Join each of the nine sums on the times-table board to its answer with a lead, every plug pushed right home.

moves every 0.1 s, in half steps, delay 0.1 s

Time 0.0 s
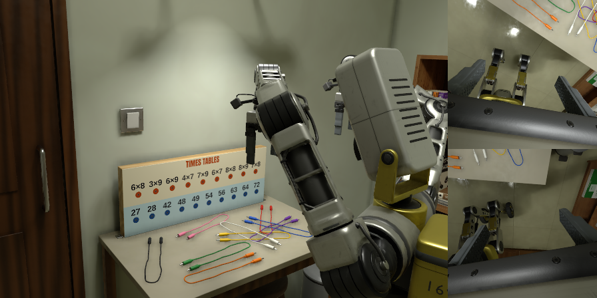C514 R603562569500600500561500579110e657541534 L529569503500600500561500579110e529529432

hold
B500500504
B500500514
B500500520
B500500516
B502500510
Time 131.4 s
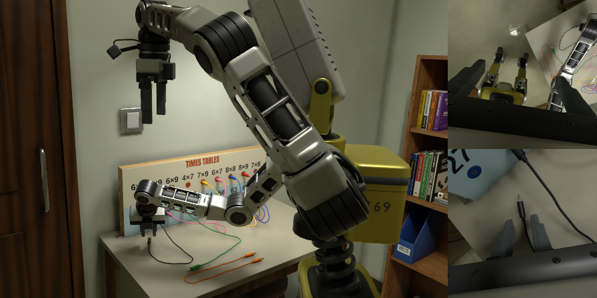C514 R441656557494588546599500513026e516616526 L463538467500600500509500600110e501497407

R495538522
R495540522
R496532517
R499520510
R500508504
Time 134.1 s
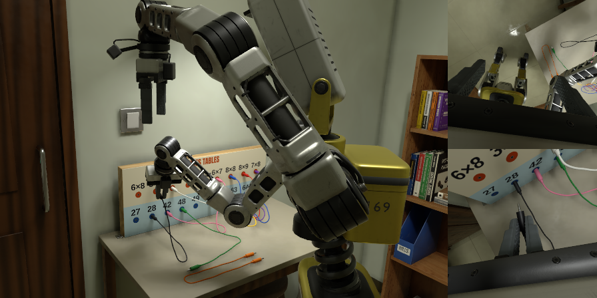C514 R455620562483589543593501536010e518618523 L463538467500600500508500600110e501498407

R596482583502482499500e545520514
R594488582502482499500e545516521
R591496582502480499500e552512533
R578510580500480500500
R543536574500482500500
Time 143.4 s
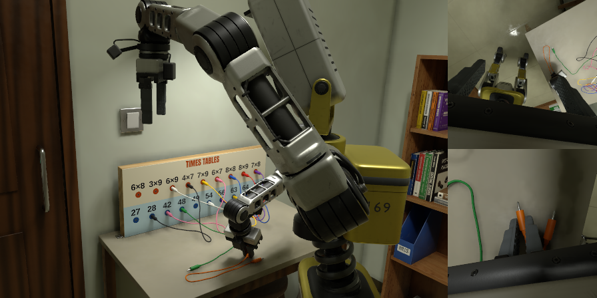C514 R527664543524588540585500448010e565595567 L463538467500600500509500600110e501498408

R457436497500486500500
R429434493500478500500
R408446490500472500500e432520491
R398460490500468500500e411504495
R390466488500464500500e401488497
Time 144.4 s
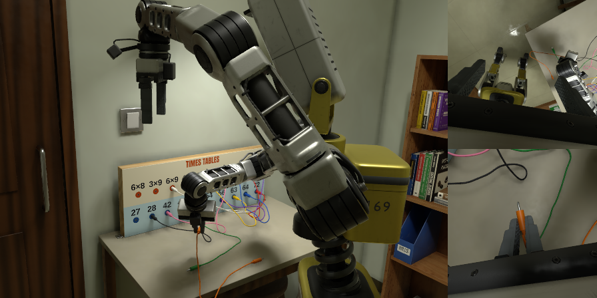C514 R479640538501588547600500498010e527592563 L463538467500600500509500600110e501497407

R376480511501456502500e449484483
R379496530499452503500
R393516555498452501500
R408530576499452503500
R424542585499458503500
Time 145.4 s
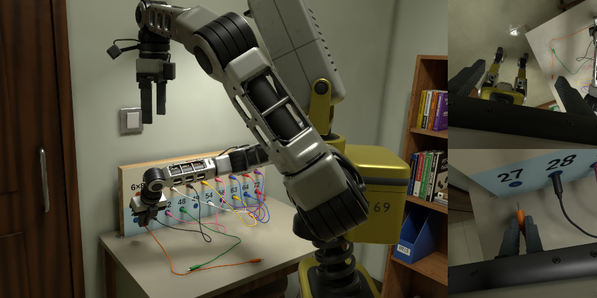C514 R434650564473588538582500558010e518589560 L463538467500600500509500600110e501498407

hold
R501500502500500500500
hold
hold
R498500504499500498500
R492500510496500498500
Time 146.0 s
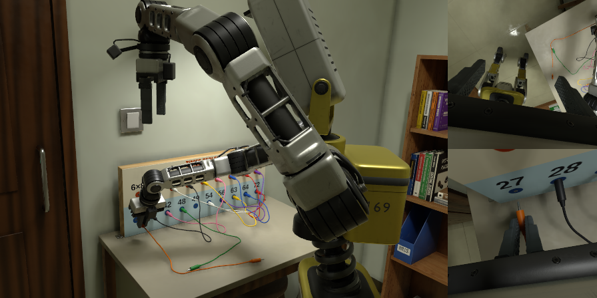C514 R433651565473589538581500558010e517589560 L463538467500600500509500600110e501498408

R486500516496500498500
R486500519
R488500518
R488500515
R490498514
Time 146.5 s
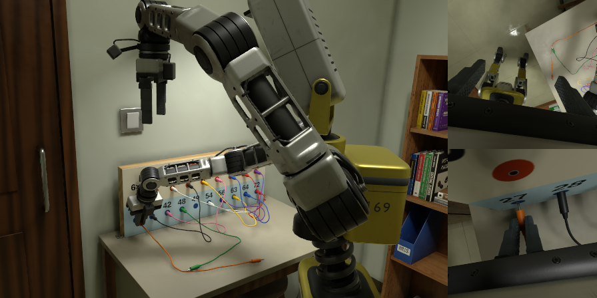C514 R430651569474590536581500558010e515589558 L463538467500600500509500600110e501498407

hold
hold
hold
hold
hold
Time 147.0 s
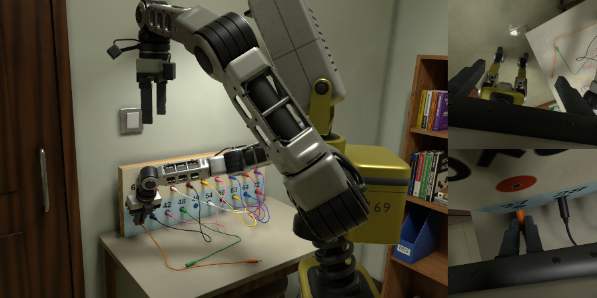C514 R430651570474590536581500558010e514588558 L463538467500600500509500600110e501498408

R492500510
R486500519
R482500524
R482500524
R482500524
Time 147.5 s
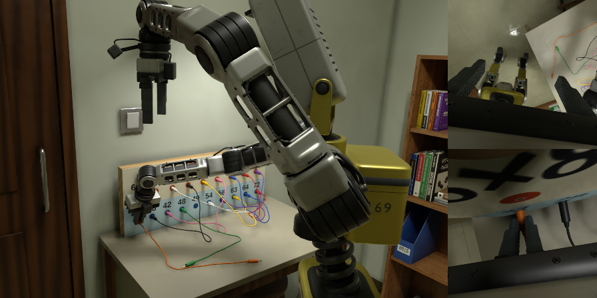C514 R429651571476591535581499558010e512588557 L464537466500600500509500600110e501498407

R485500521
R492498510
R500498500
R502498496
hold
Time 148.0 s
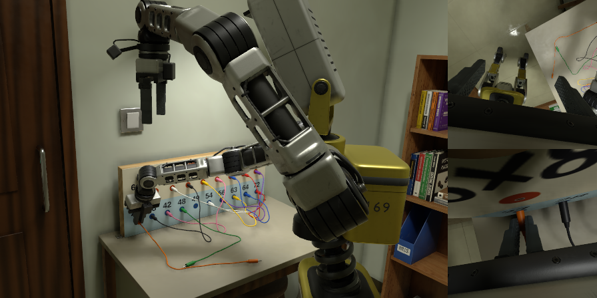C514 R429651571474590536581500558010e514588558 L463538467500600500508500600110e501498408

hold
R501498497500500500515
hold
R502498499
hold
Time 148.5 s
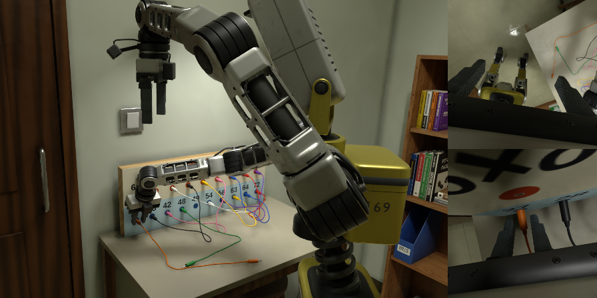C514 R429650571474590536581500558025e514588558 L463538467500600500509500600110e501498408

hold
hold
R507480488
R518460476500496500500
R535450458500480500500
R551458443500462500500
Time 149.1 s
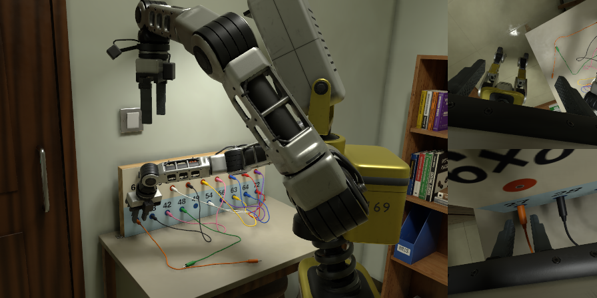C514 R432645568473589536580500560025e518586562 L463538467500600500509500600110e501498408

R561478444500448500500
R566498450500438500500
R568512454500436500500
R569516455500434500500
R570516457500434500500
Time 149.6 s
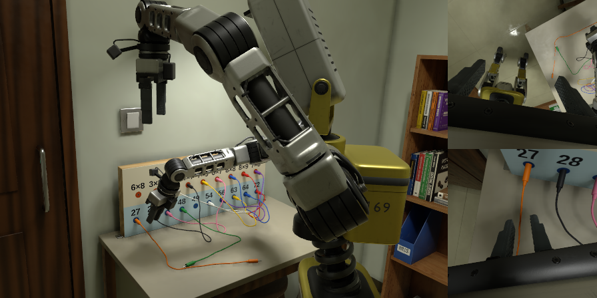C514 R448642554458589518540500592025e538579573 L463538467500600500509500600110e501498408

R570516457500434500500
R568516458500436500500
R568516458500436500500
R571516459498436501500
R573518458498436501500
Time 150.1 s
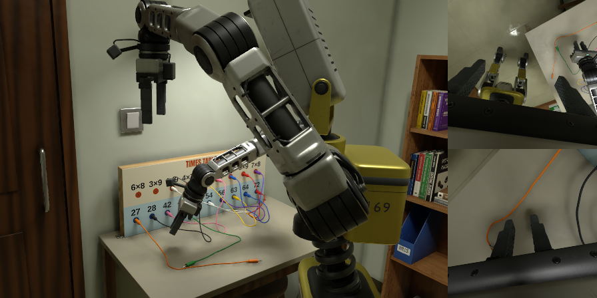C514 R466646542455589492480499598025e551568578 L463538467500600500509500600110e501498408

R571520459500436500500
R566524458500438500500
R550530463500450500500
R530532469500464500500
R514522481500480500500
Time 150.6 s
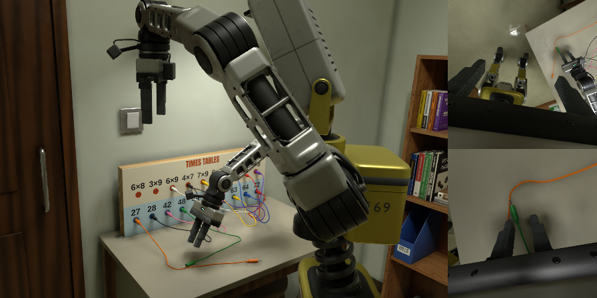C514 R483653531465588470434500575025e554565578 L463538467500600500509500600110e501498408

hold
hold
hold
R492516498499502498497
R485530495
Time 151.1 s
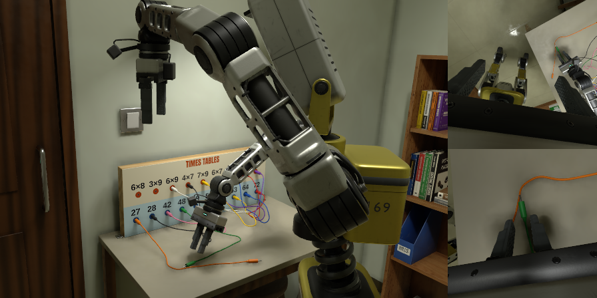C514 R483656530466588468431500572025e553567578 L463538467500600500509500600110e501498408

R484540489
R485540488
R489532490e481524493
R491520494
R495508496
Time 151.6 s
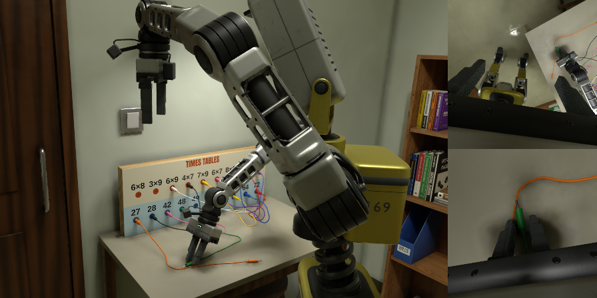C514 R479664527467588467431500572023e549574576 L463538467500600500509500600110e501497407

hold
R500506500500500500478
hold
hold
hold
hold
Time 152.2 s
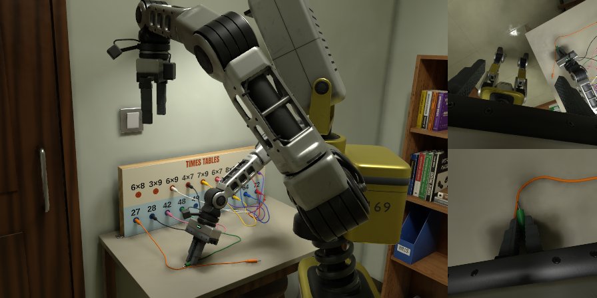C514 R479664527466588467431500572010e549575576 L463538467500600500509500600110e501498407

hold
R507494519500508500500
R512480537500520500500
R493462548500538500500
R469450544500554500500
R451448539500564500500
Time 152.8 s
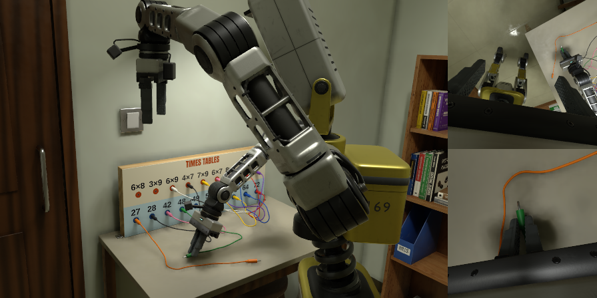C514 R478657536459588477451500587010e552568578 L463538467500600500509500600110e501498407

R443448534500566500500
R441448531500566500500
R442450532500566500500
R442450532500566500500
R444450531500566500500
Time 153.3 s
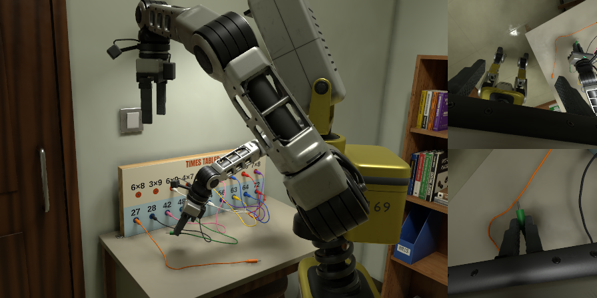C514 R463643545454588504510500600010e548572577 L463538467500600500509500600110e501498407

R446450530500566500500
R446452530500566500500
R443452534500566500500e432528475
R442454540502564499500
R439460549502558499500
